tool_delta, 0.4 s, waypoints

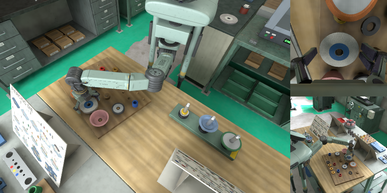R -289 787 471, 0 100 0, 64 0 77, 116. Base. Camera 835, 4 82 57, 100 -5 0

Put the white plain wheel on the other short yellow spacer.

R500501501500500500470 B500500500
